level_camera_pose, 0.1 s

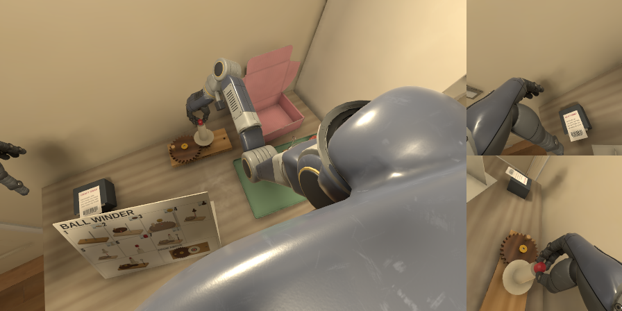R -131 592 473, 0 100 0, -100 0 -7, 9, tips 14 34 124, 24 61 126, 5 56 124, -10 41 57, -22 42 51. L -500 404 176, 0 100 0, 55 0 -84, 96, tips 15 12 123, 21 -106 124, 4 -106 125, -13 -107 122, -28 -104 102. Base. Head -33 62. Camera 795, 0 88 47, 100 0 0
R467648368500600500400500493009t500500500i500500500m500500500r500500500l500500500 L375601294500600500555500416096t500500500i500500500m500500500r500500500l500500500 B500500500 E500500

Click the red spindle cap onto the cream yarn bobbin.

R467651368500600500400500493000t505530488i497482493m500489495r500501500l501499501
